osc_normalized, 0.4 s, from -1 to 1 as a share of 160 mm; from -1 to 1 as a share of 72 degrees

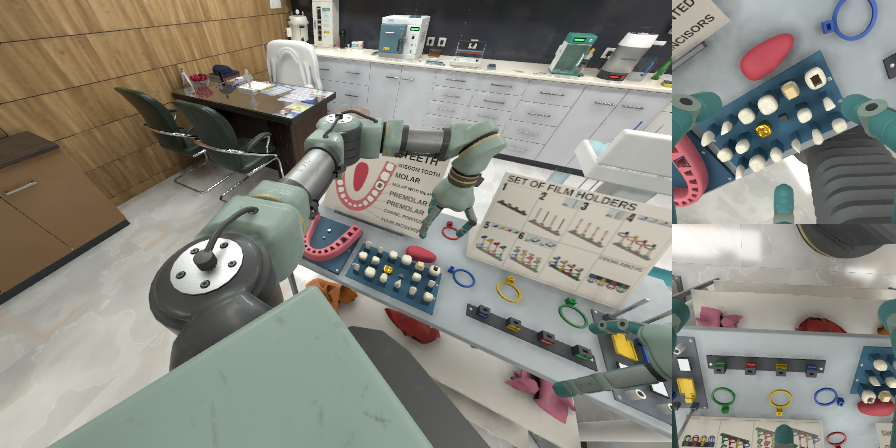R 436 -120 256, 0 0 -100, 0 100 0, 142, tips 0 -82 147, 71 41 147, -71 41 147. L 552 249 196, 0 1 -100, 44 -90 -1, 99, tips 0 55 147, 51 -29 147, -51 -29 147. Base. Head 54 46. Camera 74 66 647, 40 57 -72, 81 -58 0

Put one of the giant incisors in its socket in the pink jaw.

[0.000, 0.000, 0.000, 0.000, 0.000, 0.000, -1.00, 0.000, 0.000, 0.000, 0.000, 0.000, 0.000, 0.000, 0.000, 0.000, -0.038, -0.060, -0.110, -0.004, -0.004, 0.001, -0.04, 0.000, -0.019, 0.001, -0.074, 0.042, 0.000, 0.074, 0.043, 0.000, 0.000, 0.000, 0.000, 0.000, 0.000]
